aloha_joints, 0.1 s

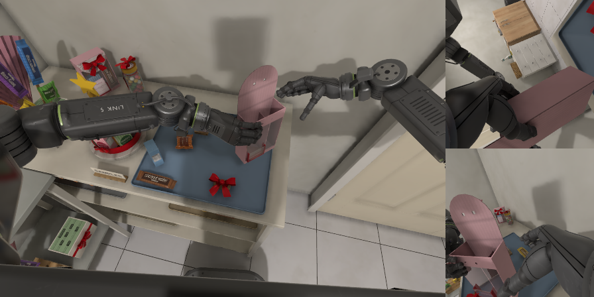R joints 53 50 -53 83 122 -59 0, 540 -151 231, -41 72 -56, 87 50 0, 81, tips 13 -10 103, 18 89 104, 3 90 105, -11 90 102, -24 88 86. L joints 71 41 -91 105 -37 28 27, 467 -44 212, 54 -75 -38, 81 59 0, 43, tips 13 -6 104, 17 -62 105, 4 -62 105, -10 -62 102, -24 -61 92. Torso joints 773. Base. Head 3 56. Camera 125 4 630, 56 3 -83, 6 -100 0
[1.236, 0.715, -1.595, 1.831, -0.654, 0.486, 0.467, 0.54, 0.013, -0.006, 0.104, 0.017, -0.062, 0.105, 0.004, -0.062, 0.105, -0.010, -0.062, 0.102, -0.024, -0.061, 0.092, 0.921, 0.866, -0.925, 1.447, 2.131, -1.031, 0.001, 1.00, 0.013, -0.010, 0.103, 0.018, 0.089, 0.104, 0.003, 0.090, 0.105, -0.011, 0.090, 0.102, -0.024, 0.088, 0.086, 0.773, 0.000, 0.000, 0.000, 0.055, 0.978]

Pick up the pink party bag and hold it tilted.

[1.231, 0.693, -1.546, 1.752, -0.617, 0.653, 0.413, 0.35, 0.012, -0.026, 0.102, 0.017, -0.050, 0.103, 0.004, -0.056, 0.103, -0.011, -0.059, 0.101, -0.023, -0.061, 0.092, 0.920, 0.867, -0.924, 1.449, 2.132, -1.031, 0.002, 1.00, 0.013, -0.010, 0.103, 0.018, 0.089, 0.104, 0.003, 0.090, 0.105, -0.011, 0.090, 0.102, -0.024, 0.088, 0.086, 0.773, 0.000, 0.000, 0.000, 0.055, 0.978]
